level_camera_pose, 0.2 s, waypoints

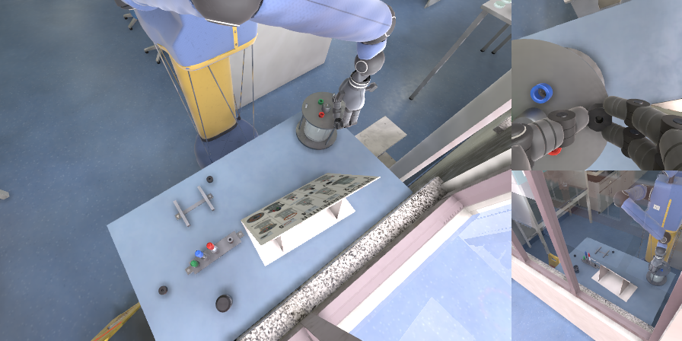R 321 726 561, 0 100 1, 24 1 -97, 13, tips 0 -19 176, 15 16 177, -15 16 177. Base. Camera 922, 0 90 43, 100 0 0
R580682390500600501524501403013t500500500i500500500m500500500 B500500500

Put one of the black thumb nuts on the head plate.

R581681390501600501484501401000t500516493i500486494m500490497
